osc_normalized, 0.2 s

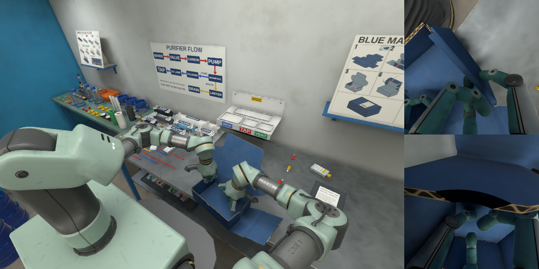R 484 -20 17, 5 26 -96, -87 49 9, 11, tips 0 3 145, 16 9 109, -16 9 109. L 488 100 65, 6 0 -100, 28 96 2, 22, tips 0 24 143, -18 10 95, 13 2 132. Base. Camera 22 -253 784, 63 50 -59, 57 -82 -8

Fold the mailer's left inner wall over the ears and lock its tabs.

[-0.004, -0.003, -0.009, -0.004, -0.005, 0.006, 0.87, 0.000, 0.000, 0.000, 0.000, 0.000, 0.000, 0.000, 0.000, 0.000, -0.003, -0.001, 0.002, 0.000, 0.000, 0.000, 0.70, 0.000, 0.000, 0.000, 0.000, 0.000, 0.000, 0.000, 0.000, 0.000, 0.000, 0.000, 0.000]
